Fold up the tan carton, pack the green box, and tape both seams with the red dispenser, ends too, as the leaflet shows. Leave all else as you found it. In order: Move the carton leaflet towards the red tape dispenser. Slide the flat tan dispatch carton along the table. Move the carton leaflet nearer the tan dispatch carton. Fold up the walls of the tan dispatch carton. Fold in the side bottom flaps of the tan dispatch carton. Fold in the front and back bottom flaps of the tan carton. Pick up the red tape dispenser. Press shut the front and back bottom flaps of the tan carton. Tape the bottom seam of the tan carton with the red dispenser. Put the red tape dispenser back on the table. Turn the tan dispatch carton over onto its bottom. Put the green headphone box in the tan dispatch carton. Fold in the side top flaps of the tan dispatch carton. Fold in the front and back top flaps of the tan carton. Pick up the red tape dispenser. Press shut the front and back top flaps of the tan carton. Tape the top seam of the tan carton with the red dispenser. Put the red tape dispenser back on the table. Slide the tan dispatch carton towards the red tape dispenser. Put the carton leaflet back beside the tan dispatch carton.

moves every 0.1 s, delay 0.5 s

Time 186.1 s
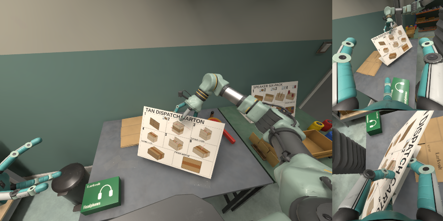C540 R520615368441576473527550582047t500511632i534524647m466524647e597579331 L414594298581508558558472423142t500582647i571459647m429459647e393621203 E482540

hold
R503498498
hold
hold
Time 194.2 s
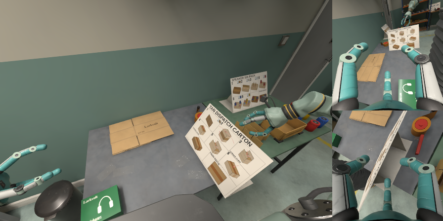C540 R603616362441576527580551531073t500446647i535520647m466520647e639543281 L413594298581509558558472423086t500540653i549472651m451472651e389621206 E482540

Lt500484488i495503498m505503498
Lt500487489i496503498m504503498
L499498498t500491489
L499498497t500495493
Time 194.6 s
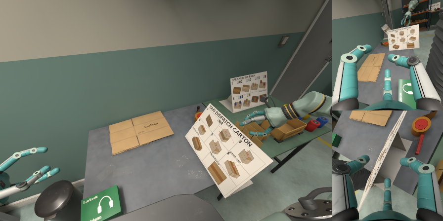C540 R603616362441576527580551531073t500446647i535520647m466520647e639543281 L413594298581509558558473423052t500505641i542476650m458476650e389621206 E482540

Lt500499497
Lt500500498
Lt500500498
Lt500500497
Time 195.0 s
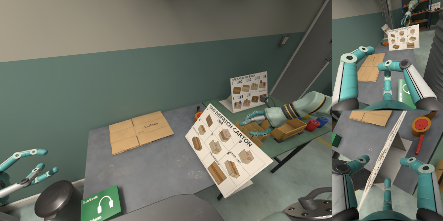C540 R603616362441576527580551531073t500446647i535520647m466520647e639543281 L413594298581509558558472423051t500483625i536479647m464479647e389621206 E482540

Lt500499497
R499498511504505503500t500499500i513507500m486508500 L499503503499499500500t500499496
R497496532509513509500t500490500i520512500m479512500 L499510512497497501500t500499496
R497494551514521515500t500485500i526515500m474515500 L499517520495494501500
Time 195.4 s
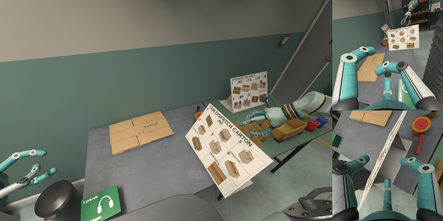C540 R603616362441576527580551531073t500446647i535520647m466520647e639543281 L413594298581509558558472423052t500478617i535481647m465481647e389621206 E482540

R499493561515526518500t500476500i523513500m474515499 L499520525494493502500t500500499
R503492564515528518500i518510499m481511499 L499521525494493502500
R507491565514530518500t500490500i511506499 L499520525494493502500t500500501
R511491564513531517500t500495499 L499521524494493502500
R514491562512533518500t500496499 L498521524494493502500t500500502
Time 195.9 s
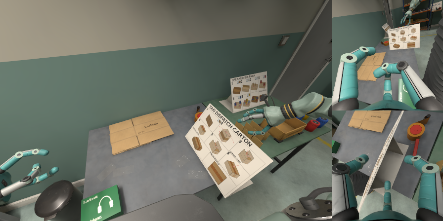C540 R603615369440571537580554527097t500441647i548528647m452528648e640545282 L413596301580510559559471425052t500477612i535481647m465481647e389621207 E482540

R515492561511534518500t500498500 L498521525494493502500t500500502
R515493560509534519500 L498521525494493502500t500500503e506505517
R512492560508534519500t500501500 L499520525494493502500t500500503e506506518
R507491560507534519500 L499520525494493502500e506505518
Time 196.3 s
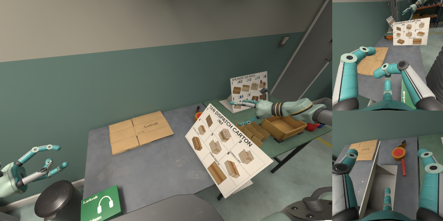C540 R604612392444549566573567512142t500420647i570540647m429541647e638557286 L413604310574516565566467432052t500477611i535481647m465481647e390622210 E482540

R497491560504535518500 L498520525494492502500e505504518
R486490559501534517500 L498521525494492502500e506503518
R471490554498532516500 L498521525494493502500t500500499e506503519
R456493546494528515500 L498521525494493502500e506503520
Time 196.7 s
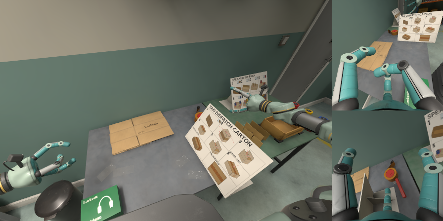C540 R609610414466530589558582495142t500418647i571541647m429541647e633570293 L412612319569523569572464440053t500477614i535481647m465481647e391624215 E482540

R444497536490522514500 L498521524494493502500e506503521
R436500526488516513500 L499520524494493502500t500500499e507503521
R433503517489511513500 L499519524494493503500t500500497
R432507509490507513500 L500520525494493502500
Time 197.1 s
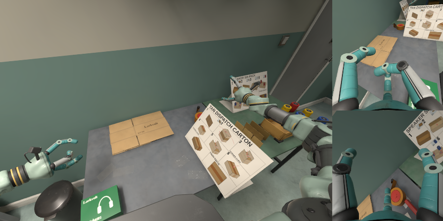C540 R609608436498522597533592479142t500418646i571541647m429541647e621578307 L412620328562530573578462450052t500477616i535481647m465481647e393625220 E482540

R433510504491504513500 L500520525494493502500t500500497
R433513500492502513500 L499520525494493502500
R434517497494502513500 L499520525494493502500
R435520494495501513500 L499520525494492503500t500500501
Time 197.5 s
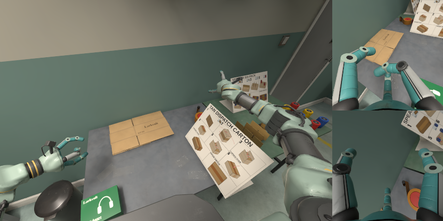C540 R592608448517534592510593464142t500418646i571541647m429541647e602577324 L411627337555536575582460459052t500477615i535481647m465481647e396626226 E482540

R437524491495501514500 L499520525494492502500
R440527488495501515500 L500520525494493502500t500500502e514500528
R442530485495501515500 L500520525494493502500t500500502
R444533483496500516500 L500520526494493502500t500500502
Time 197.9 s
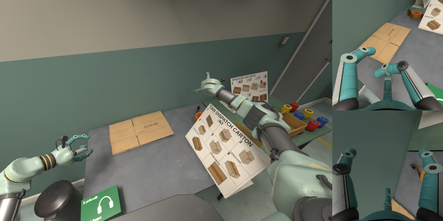C540 R568612450515547587493588454142t500418646i571541647m429541647e587578332 L411635346548543576586459469053t500477611i535481647m465481647e398627234 E482540

R446535481496500516500 L500520526494493503500t500500503
R449537478496500516500 L499520526494493503500
R451538476495501516500 L500520525494493502500
R454540473495501515500 L499520525494493502500
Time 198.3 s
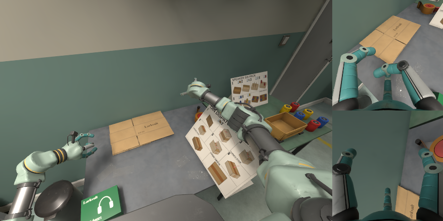C540 R546621447508554584478583449142t500418646i571541647m429541647e575582335 L410643356541550577589459479053t500477613i535481647m465481647e402627241 E482540

R456542471494501515500 L500520525494493502500t500500499
R458542469494501515500 L499520526494492502500
R467535473494501512500 L500516521495494502500
R481520482 L500509512
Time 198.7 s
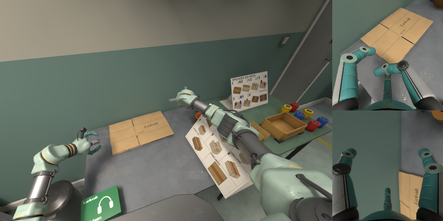C540 R527635441498559581463575445142t500418646i571541647m429541647e567589334 L410651365533557576591461490053t500477616i535481647m465481647e406626251 E482540

R493506492499500503500 Lt500500497
R499499497
Lt500500497
hold
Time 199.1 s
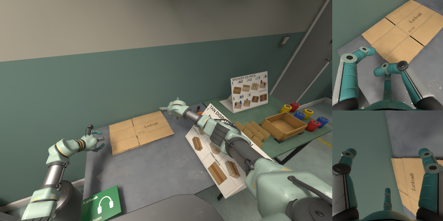C540 R512650431488563577449562441142t500418646i571541647m429541647e560598330 L409659374526563574592462500053t500477615i535481647m465481647e411623261 E482540

hold
Lt500500501
L501498499
L501497499t500500502
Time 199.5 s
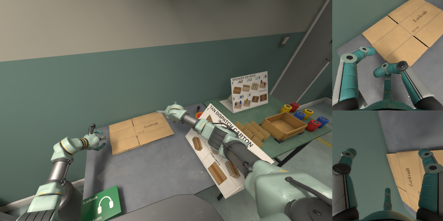C541 R508653429485564575446559440142t500418646i571541647m429541647e559601328 L409661376524564573593463503053t500477612i535481647m465481647e412621264 E482540

Lt500500502
Lt500500502
Lt500501503
hold
R501501498 L501501499
R502514499 L503515499499499500500e510501506
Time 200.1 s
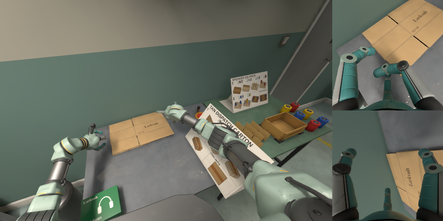C541 R508654429485564575446559439142t500418646i571541647m429541647e559601328 L409661377524564573593463503053t500476613i535481647m465481647e412622264 E482540

R502531499 L504531499t500499499e516502509
R501544499 L504544498t500499498e519501512
R499545499 L503545499
R496531497 L505531500t500501498
R493513494 L508515502t500501498
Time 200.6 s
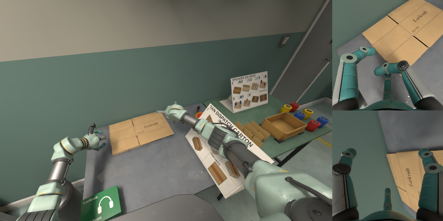C540 R508654429485564575446559440142t500418646i571541647m429541647e559601328 L409661377524564573593463503052t500477617i535481647m465481647e412621264 E482540

R491501492 L510503502t500501498
R492498489 L511498501t500500497
R499498483 L511498494499501500500
R507498475499502500500i500501500 L510498487497502499500
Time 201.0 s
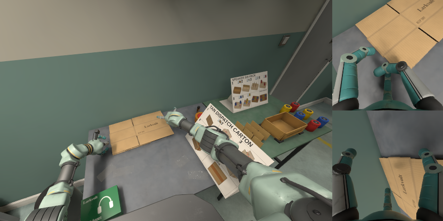C541 R508669429485564575446559439142t500418646i571541647m429541647e550604327 L410675377523565573593463504053t500477615i535481647m465481647e417622267 E482540

R512498467500503500500 L510499481495503498500m500502500
R514498463500504501500 L510498478494503497500m500503500
R515497462500504501500i499503500 L510498477494504497500t500500501m500506499
R516497462500504501500 L511499477494504497500m500508499
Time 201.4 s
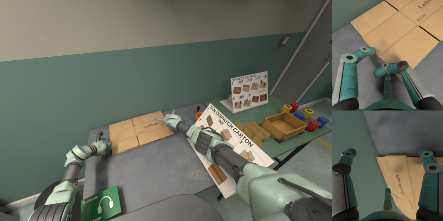C540 R505671428485564575447559439142t500418646i571540647m429541647e545604326 L413678378523565573593463504052t500477612i535481647m465480647e420622269 E482540

R515498463500504500500i498504500 L511499478494504497500t500500502m501509499
R515499463500504500500i497504500 L511499478494504497500t500500502m502509499
R514499463500504501500 L511498478494504497500t500500503
R514498462500504501500i496504500e520516476 L511499477494504497500m504508499e489500490
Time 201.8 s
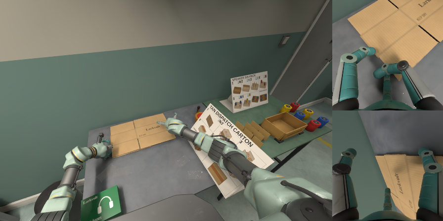C541 R510671417488564576445559441142t500418646i572539647m429541647e559611321 L416678372527568568592461503053t500477611i535481647m466478647e419625264 E482540

R513498462500504501500i496505501 L512499477494503497500t500500503m504506499
R513499462500504501500i496505501 L511499478494503497500m504503500
R513499463500504501500i495505501 L512500478494504497500m502500500
R514499463500504501500 L512500478493504497500m500499500
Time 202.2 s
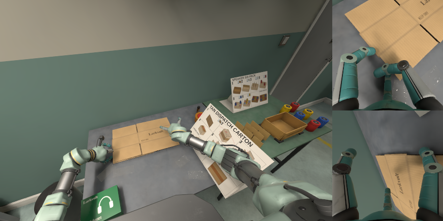C540 R516671405492564576443559444142t500418646i573540646m429541647e571617314 L420678364531572561591459501052t500477613i535481647m465482646e416627259 E482540

R514499463499504501500 L513500478493504498500t500500499m497499500
R514499463499505501500 L512499478494504498500t500500498m495500500
R514500462499505501500i497503500 L512500478494504498500m494503501
R513500462500505501500 L512500478494504498500m495506501
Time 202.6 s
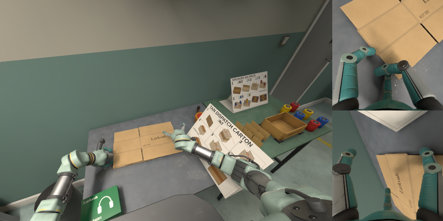C540 R521671392495564577440560446142t500418646i573541646m429541647e579623305 L423679356536576555590457501050t500477616i535481647m468482646e412627255 E482540

R514500462500504500500 L512500478493504498500t500500497m496509500
R513500463500504500500i499503499 L513501478493503498500t500500497m498511500
R513500462500504501500 L513501478493503498500t500500497m500512499e499502495
R513500463500504501500 L512500478494503498500m504511499
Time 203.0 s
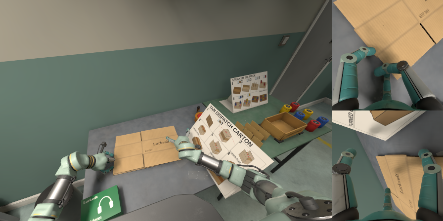C540 R526671380498564577438559449142t500418646i570542647m429541647e586626297 L427679349540579547589455500053t500477615i535481647m465477646e409628251 E482540

R516499472500504501500 L504498482495503498500m507508498
R519497485 L493496488m510505498
R516482496 L487481495t500500501m510501498
R510462501i500500501 L489462498t500500502m506494499
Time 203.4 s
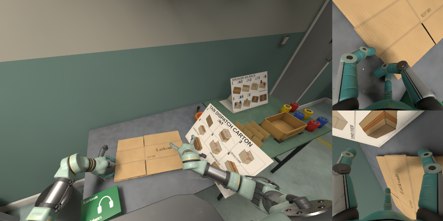C540 R532671367502564577436560452142t500418646i570540647m429541647e591629288 L431680341543582538589454500054t500477612i535481647m462481647e407628249 E482540

R503445501i502497500 L495444500t500500502m498493501e480484504
R501438500e499494514 L499438499t500500502m494495501e481483506
R500437499 L500437499t500500503m493498502e482481509
R501437499500500500500i501499500 L500437499t500500503e481479512
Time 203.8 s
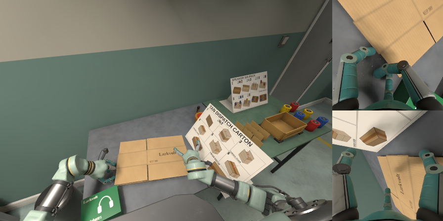C540 R538670359504564577434559454142t500418646i569544646m429541647e596629281 L432680336545583533588452499048t500477611i535481647m469488646e405628246 E482540

R500452499 L500451499
R500473499 L500472499m499500500
hold
hold
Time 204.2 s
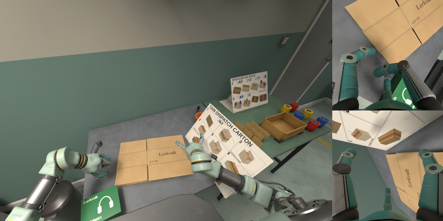C540 R539652359504564577433559454142t500418646i570541646m429541647e599627282 L430662336545583533588452500050t500477613i535481647m469481646e398623246 E482540

Lt500500499
hold
Lt500500497
Lt500500497
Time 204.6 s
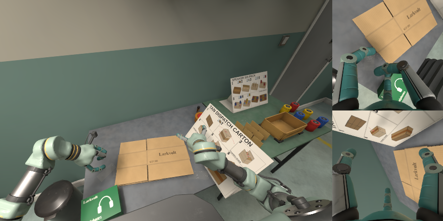C540 R539638359504564577433559454142t500418646i571541646m429541647e596627287 L430647336545583533588452500052t500477616i535481647m466481647e393617249 E482540

Lt500500497
Lt500500498
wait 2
R511492509495501504500t500507500i494497500m505497500 Lt500500501
R521485517490501508500t500513500i489494500m510494500 Lt500500502
R529476523487502512500t500512500i490494500m510494500 Lt500500502
R529471520486501514500t500509500i490494500m509495500 Lt500500502
R529466517486502514500t500506500i490494500m509495500 Lt500500503
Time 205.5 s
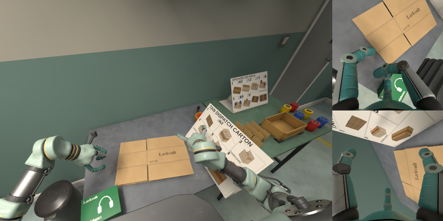C540 R539638359504564577433559454142t500418646i571541646m429541647e596627287 L430647336545583533588452500052t500477611i535481647m466481647e393617249 E482540

R529462513486502514500i490494500m509495500
R529458509485502515500t500505500i490494500m509495500
R530455505484503515500t500506500i496498500m509495500
R531452502483503516500t500508500i496498500m503498500 Lt500500499
